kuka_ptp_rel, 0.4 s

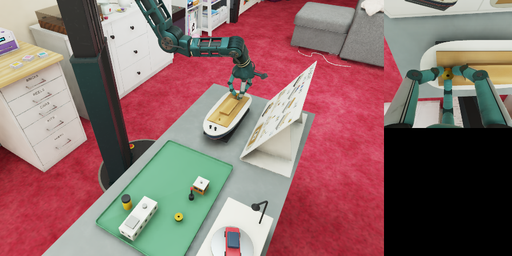R joints 23 23 75 28 -74 131, 529 -145 876, -6 -1 -100, -91 -41 6, 20, tips 0 -18 152, 16 9 152, -15 9 151. Torso joints 771. Base. Camera 224 -1093 1516, 7 75 -66, 100 -9 1

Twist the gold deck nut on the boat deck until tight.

PTP_REL {A1 -4.06, A2 -2.56, A3 4.01, A4 -20.35, A5 8.29, A6 35.95}
GRIP(4.8)
